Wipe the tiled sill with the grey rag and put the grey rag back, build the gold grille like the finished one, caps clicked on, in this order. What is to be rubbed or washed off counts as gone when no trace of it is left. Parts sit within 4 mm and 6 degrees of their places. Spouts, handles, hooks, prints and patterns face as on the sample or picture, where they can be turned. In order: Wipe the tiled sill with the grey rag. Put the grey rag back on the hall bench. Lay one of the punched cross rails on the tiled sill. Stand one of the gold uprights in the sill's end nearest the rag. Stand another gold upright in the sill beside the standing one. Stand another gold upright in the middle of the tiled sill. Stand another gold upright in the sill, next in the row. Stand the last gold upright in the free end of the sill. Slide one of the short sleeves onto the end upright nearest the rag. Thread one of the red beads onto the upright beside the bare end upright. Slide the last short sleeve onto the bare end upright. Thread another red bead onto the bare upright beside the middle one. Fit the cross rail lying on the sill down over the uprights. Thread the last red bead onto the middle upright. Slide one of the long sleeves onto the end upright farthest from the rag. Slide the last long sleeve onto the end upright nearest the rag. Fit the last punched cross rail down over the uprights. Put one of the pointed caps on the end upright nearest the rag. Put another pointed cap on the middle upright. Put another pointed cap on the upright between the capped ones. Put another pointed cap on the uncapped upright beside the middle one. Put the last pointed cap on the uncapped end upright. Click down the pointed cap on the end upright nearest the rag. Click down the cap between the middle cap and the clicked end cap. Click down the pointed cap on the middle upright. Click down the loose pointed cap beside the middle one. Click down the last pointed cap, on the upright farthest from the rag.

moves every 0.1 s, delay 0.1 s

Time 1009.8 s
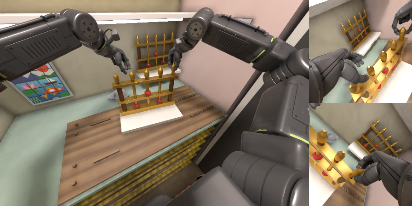C542 R522550376502600501454500589018t512524604i520555605m505554605r492536548l482535543e591528313 L467545359532595501496502400032t513483604i519439606m505438605r492466555l482467550e416522271

R500503499
hold
hold
Rt500505499i499498499 L496494496
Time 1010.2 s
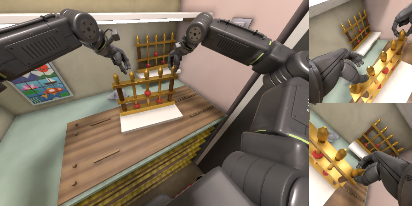C542 R522552376502600502454499589018t512524604i520555605m505554605r492536548l482535543e592529313 L467545359532595501496502400032t513483604i519439606m505438605r492466555l482467550e416522271

Rt500502500i500499500m500499500 L490489494500499501500
Rt500499500i500501500m500501500 L477483487500498501500
Rt500499500i500501500m500502500 L463480480500497501500
Rt500498500i500502500m500502500 L449482473500496502500e466493473
